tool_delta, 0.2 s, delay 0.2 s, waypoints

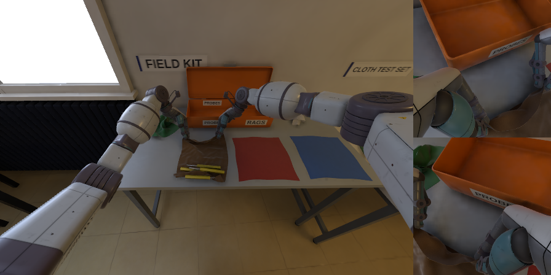R 65 576 591, -38 65 -66, -21 63 75, 0, tips 18 50 153, 27 64 155, 5 63 156. L -111 571 587, 37 65 -66, -22 -63 -74, 0, tips 16 -48 154, 26 -61 154, 5 -62 156. Base. Head 0 45. Camera 1445, 0 71 71, 100 0 0

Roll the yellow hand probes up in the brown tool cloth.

R493520506503500502500t506526490i502480492m501491495 L493480506498500499500t508472489i502517493m502510494 B500500500
